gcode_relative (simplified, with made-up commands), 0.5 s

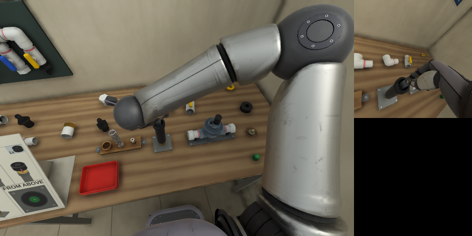R 418 8 204, 17 14 -98, 65 -76 1, 0, tips 11 39 104, 15 44 106, 6 37 54, -8 35 48. Base. Head -9 55. Camera 118 -11 623, 56 -9 -82, -16 -99 0

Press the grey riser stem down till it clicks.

G91 G1 X-0.4 Y-0.1 Z-12.6 A0.0 B0.0 C0.0 S0.3
M100 (thumb) -0.5 -1.1 1.0
M100 (index) -0.3 1.3 1.0
M100 (middle) 0.0 0.0 1.1
M100 (ring) 0.0 1.2 -1.0
